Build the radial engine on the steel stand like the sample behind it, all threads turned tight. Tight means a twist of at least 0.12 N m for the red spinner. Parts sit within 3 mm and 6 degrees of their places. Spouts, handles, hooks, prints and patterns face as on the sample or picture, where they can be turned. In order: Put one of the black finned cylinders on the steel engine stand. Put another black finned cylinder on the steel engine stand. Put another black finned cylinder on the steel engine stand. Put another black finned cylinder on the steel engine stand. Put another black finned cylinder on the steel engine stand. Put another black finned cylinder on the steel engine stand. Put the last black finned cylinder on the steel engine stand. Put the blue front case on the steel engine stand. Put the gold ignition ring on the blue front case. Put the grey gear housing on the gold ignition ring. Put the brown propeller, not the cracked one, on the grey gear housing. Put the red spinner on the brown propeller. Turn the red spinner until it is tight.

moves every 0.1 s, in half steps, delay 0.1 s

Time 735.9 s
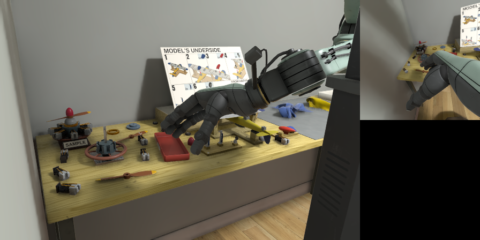C518 R501553385434567468456500590115t519487648i527625649m505626650r484626645e617501435

hold
R500504500
R500514500e500516500
R500530500e500532500
R500542500e500540500
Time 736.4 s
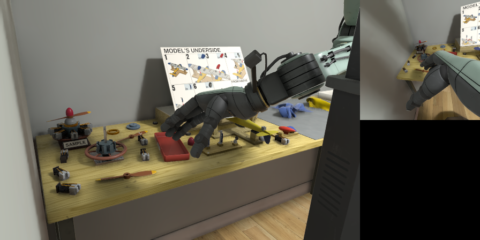C518 R501555385434567468456500590115t519487648i527625649m505626650r484626645e617503435

R500550500e498542499
R500548500e498542499
R500542500e500540500
R500538500e500540500
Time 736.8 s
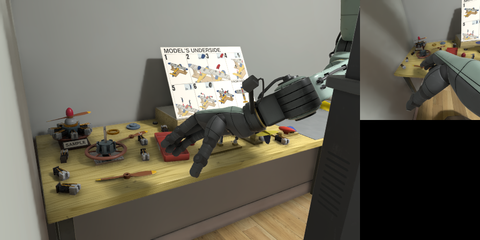C518 R501565386433567468456500590115t519487648i527625649m505626650r484626645e617512435

R500540500e500540500
R500538500e500540500
R500536500e500540500
R500540500e500540500
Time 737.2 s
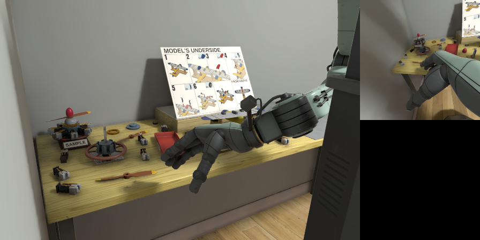C518 R501575386433567468456500590115t519487648i527625649m505626650r484626645e617521435

R500540500e500540500
R500532500e500540500
R500518500e502532501
hold
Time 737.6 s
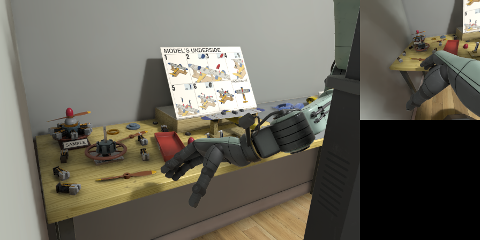C518 R501583385434567468456500590115t519487648i527625649m505626650r484626645e617530435

hold
hold
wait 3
Ri501500500r500492501
Ri502500500m501500500r500462497
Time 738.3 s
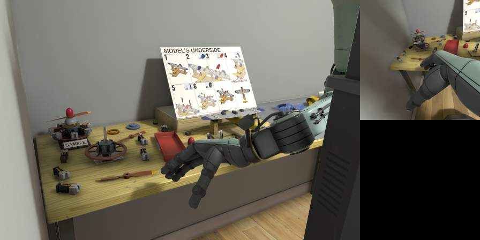C518 R501583386434567468456500590115t519487648i527625649m505626650r484626645e617531435

Ri503500500m502500500r502429468
Rm503500500r502438444
Rr504469443
Rr501493467
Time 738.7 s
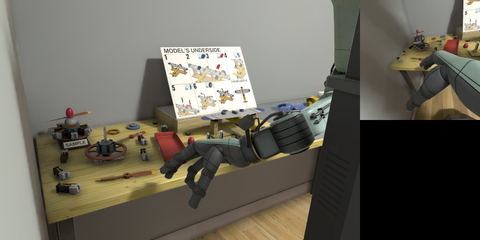C518 R501583386434567468456500590115t519487647i530625649m507626650r485555613e617531435

hold
Rr500500496
Rt500503501i500494501m500497500
R498498499504498497500t500506501i500491501m500493500
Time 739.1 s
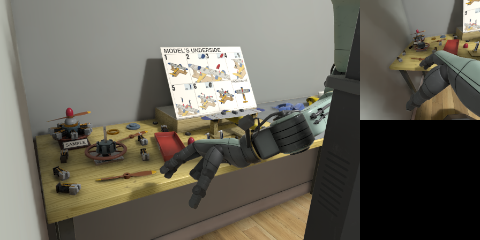C518 R501583386434567468456500590115t519487647i530625649m508626650r486548580e617531435

R497494501509496496500t500509501i500489500m500491500
R496490503515494492500t500510500i500490500m500490500
R493488505520492487500t500510500i500490500m500490500
R487486507523490485500t500510500i500490500m500489500
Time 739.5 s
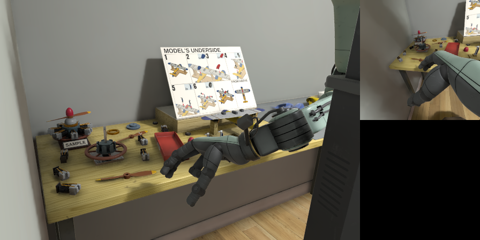C518 R500582386437572470453495588098t520497649i530612650m508616650r486549579e617532434

R484484510525488486500t500511500i500490500m500489500
R482484513525486486500t500511500i500490500m500489500
R478484518527484487500t500511500i500490500m500489500
R473486522527484487500t500510500i500489500m500489500
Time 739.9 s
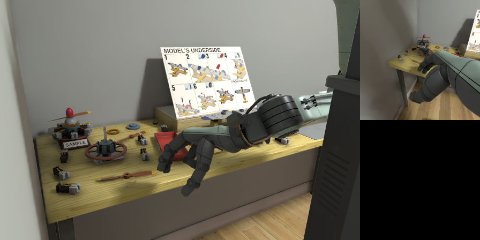C518 R498579389448583480444485582071t520510649i530599650m508602650r486549579e618534426

R471488526526482488500t500510500i500489500m500490500
R471488530526480488500t500509500i500489500m500490500
R469488536525480490500t500509500i500494500m500490500
R466490541524480492500t500510500i500495500m500495500
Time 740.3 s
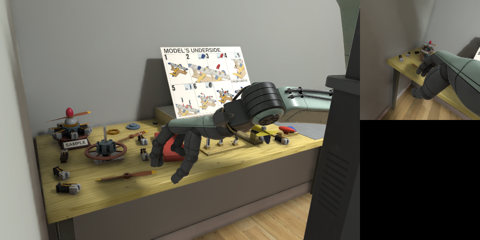C518 R492577395459591491432476569044t520523649i530584650m508588650r486549579e618537415

R466492546523478494500t500503500m500495500
R468494546522476496500t500504500
R471496548521478495500t500503499i500498499m500498499
R475498550517478497500t500501500i501500500m500499500
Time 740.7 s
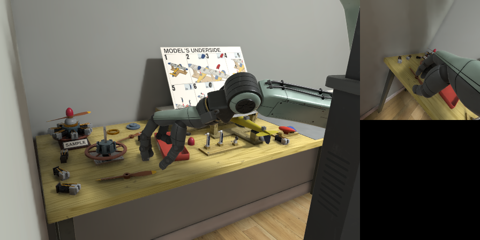C518 R485575405465594500420470552031t520530649i530580650m508580650r486549579e616539403

R477500551516478499500t500501500m500501500
R479500550514480498500i500501500m500500501
R482502549513480497500
R485504548513480497500m500499500
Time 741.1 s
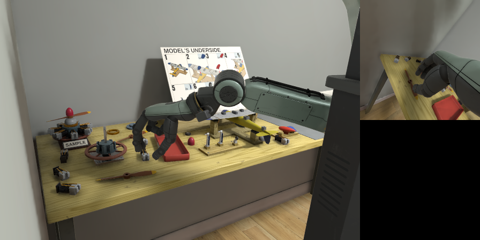C518 R479575416467594506412467534028t520532649i531579650m508580650r486549579e611541393

R486504551513480496500
R487506554514478494500
R487508556513476493500
R489510557513472491500
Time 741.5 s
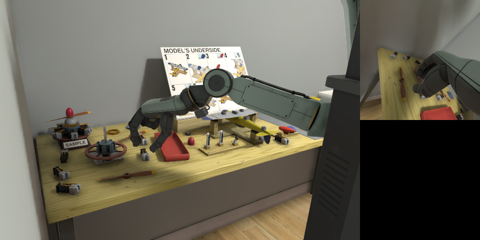C518 R476576428469594510407467516028t520532649i531580650m508580650r486549579e601543388

R491514558513470488500
R493516555512472486500
R495518547510472485500
R495518540506472483500
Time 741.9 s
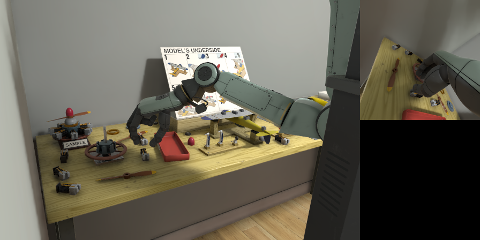C518 R474579440474596512403475493028t520532649i531580650m508579650r486549579e587546392

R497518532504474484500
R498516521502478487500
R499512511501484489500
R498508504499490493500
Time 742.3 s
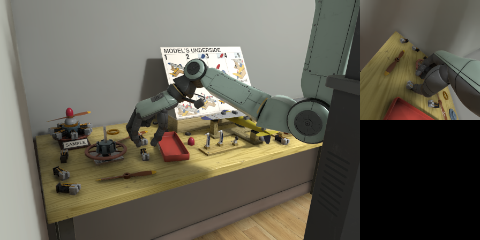C518 R474583448482598511405486473028t520532649i531580650m508579650r486549579e576547400

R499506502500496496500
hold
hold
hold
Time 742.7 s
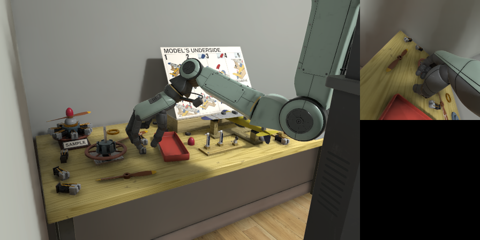C518 R474584448486598510406490468028t520532649i531580650m508579650r486549579e573547402

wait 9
R499498506
R495496515
R490496529
R487498540
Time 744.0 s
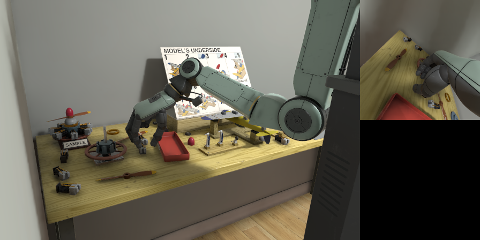C518 R473584450486598510406489468028t520532649i531580650m508579650r486549579e572546403

R485502544500498500500
R487508540
R490510529
R495508515
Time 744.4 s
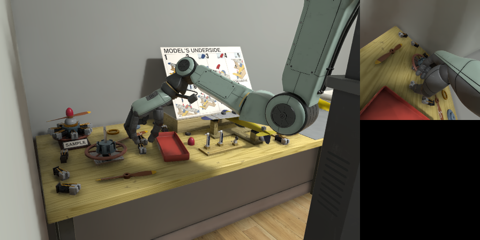C518 R470585459486598510406490467028t520532649i531580650m508579650r486549579e566546409

R500506504
hold
R500500500
hold
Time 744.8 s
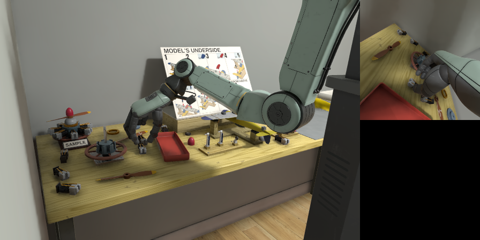C518 R470586461486598510406489468028t520532649i531580650m508579650r486549579e566545410

hold
hold
R500506500
R499514502
R498522504
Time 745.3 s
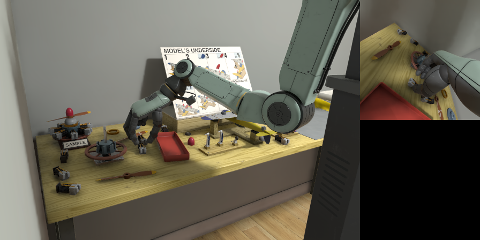C518 R469586461486598510406490468028t520532649i531580650m508579650r486549579e565545410

R497526505
R498522504
R498518504
R499514502
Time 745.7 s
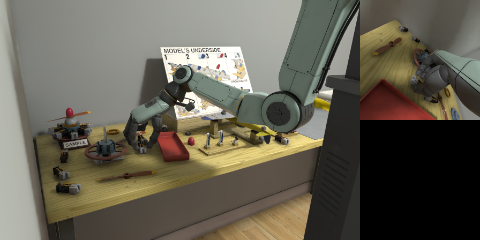C518 R469592462486598510406490467028t520532649i531580650m508579650r486549579e565545410

R499510502
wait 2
R500500500
hold
Rt500502500i500499500m500498500
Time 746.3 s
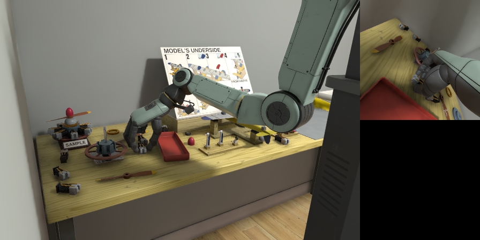C518 R469594462486598510406490468028t520532649i531580650m508579650r486549579e565545411

Rt500505500i500496500m500495500
Rm500495500
Rt500504500i500496500m500495500
Rt500504500i500496500m500495500
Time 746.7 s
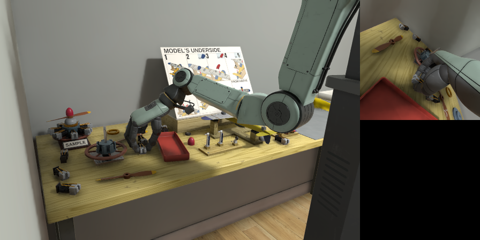C518 R469594462486598510406490468020t520536649i531576650m508575650r486549579e565545411

Rt499500500i500501500m500499500
Rt501512496i499495498m500495497r500500499
Rt502525491i498489496m499489494r500500496
Rt504533486i498484494m499485492
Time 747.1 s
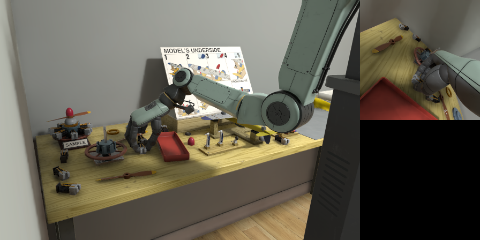C518 R469594462486598510406490468016t520538648i530575649m508573650r486549579e565545411

Rt503531488m499485493r500500496
Rr500500497
Rm499485493r500500497
R500498500t503531487r500501497
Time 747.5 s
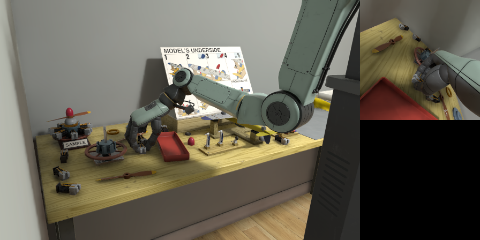C518 R469594462486598510406490468015t520540648i531574649m508572649r486549574e565545411

R499490497
R501478494500502500500r500501497
R500462482500508504500
R496450467500512509500r500501497
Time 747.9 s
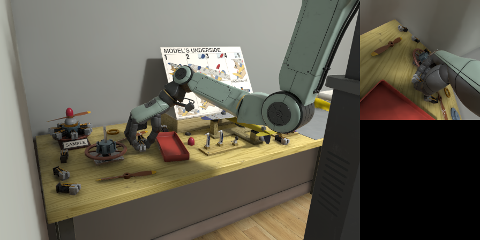C518 R469590461485598510406489469014t520540648i531575649m508573649r486550570e565545410

R494450450498520513500
R488456438496526518500
R479462434495528520500
R470468436492528516500
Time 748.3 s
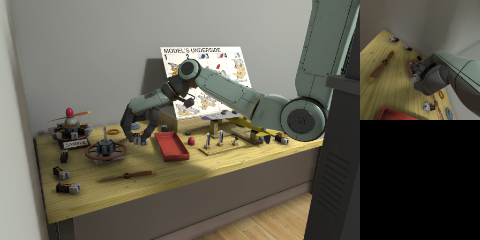C518 R466580449476596512404478485014t520540648i531575649m508573649r486551568e574547402

R454478445488530510500
R441484457486530506500
R430488474487530500500
R426494487485528495500
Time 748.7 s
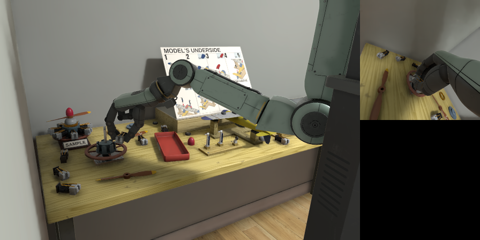C518 R455575438473596510404472510014t520540648i531575649m508573649r486551568e577547399

R429498498486528488500
R438502507486526484500
R448504510487520485500
R460506509491516487500
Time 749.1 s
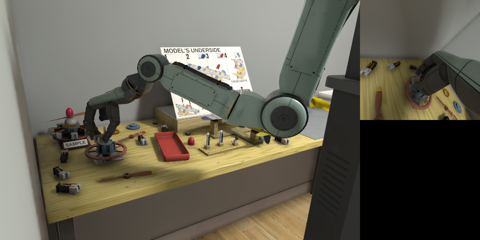C518 R440575438484599503407484532014t520540648i531575649m508573649r486551568e561545404

R477512506496510491500
R490516502
R498510499
hold
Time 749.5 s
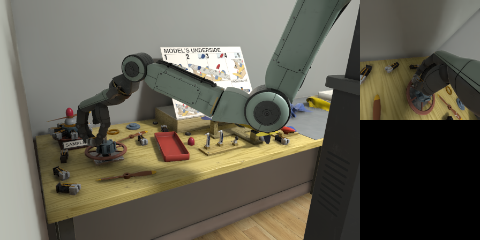C518 R436578439490600501408491538014t520540648i531575649m508573649r486551568e552543407

hold
hold
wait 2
R502502501501500503500
R503504499503500504500
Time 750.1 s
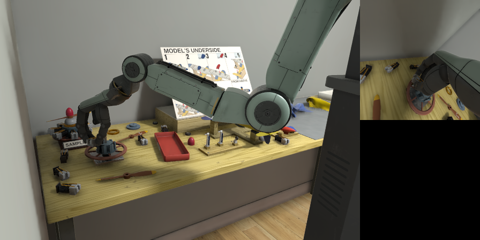C518 R436578439489599501408490538014t520540648i531575649m508573649r486551568e552543406

R503506499
R501506498502500501500
R500508500
R500510500
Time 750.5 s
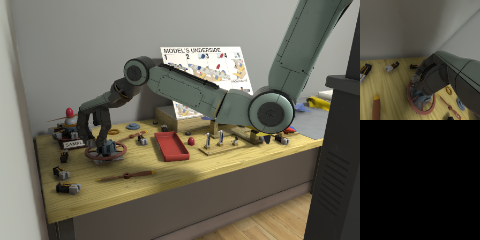C518 R436579439488599503408488538014t520540648i531575649m508573649r486551568e553543406

R500510500497500501500
R501510498494500504500
R502514501494500504500
R502516501495500502500
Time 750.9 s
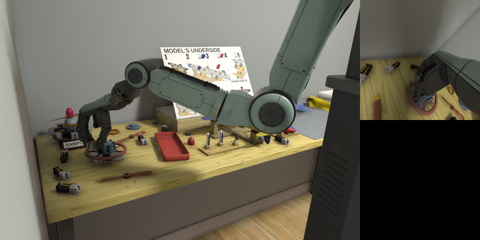C518 R436581439487599501408487538014t520540648i531575649m508573649r486551568e554544406

R502516501495500502500
R502518501
R502522501
R502522501
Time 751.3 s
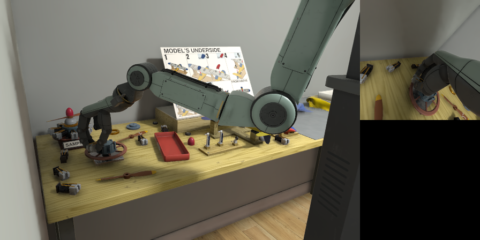C518 R436583439485599498408486538014t520540648i531575649m508572648r486551568e555544406

R502522501
R502522501t503530488i497484495m499487496r500501499
R504522502
R504526502
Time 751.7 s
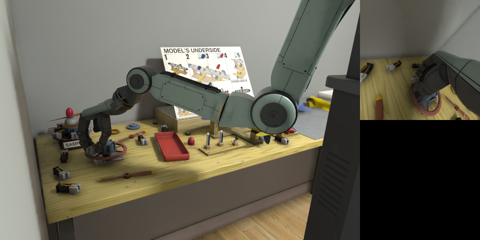C518 R436584438484599499408486538014t520540648i530574650m508572648r486552567e555544406

R503528504
R496502503500500500500t504531487i498485494m499485494
hold
R497506501
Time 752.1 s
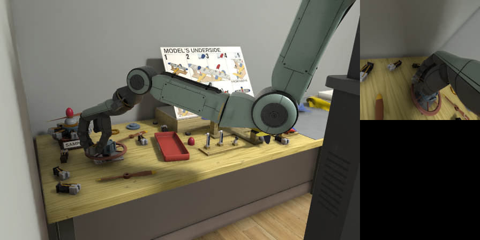C518 R436584438484599500408486537015t520539648i530574650m508572648r486552567e555544406

hold
hold
hold
R499502502500500500500
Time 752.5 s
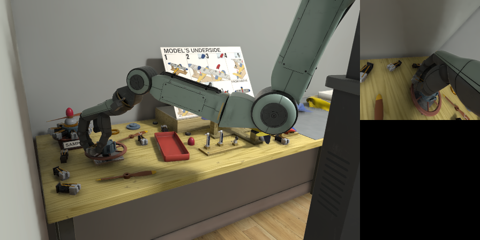C518 R436584438484599499408486537015t520539648i530574649m508572648r486552567e555544406

hold
hold
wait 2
R500500500500500500500
hold
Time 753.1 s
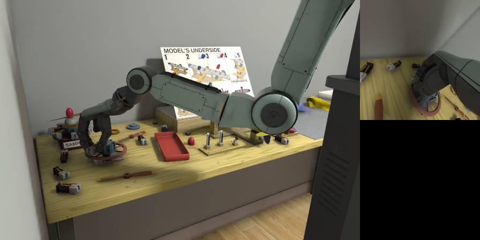C518 R436584439484599500408486537015t520539648i530574649m508572648r486552567e555544406

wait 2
Rt501521493i499490497m499490496
Rt500505498i500498499m500498499
Rt500499500i500501500m500501500
hold
Ri500501500m500501500
Rt500500499
Rt500498500i500503500m500503500
Rt500497500m500503500
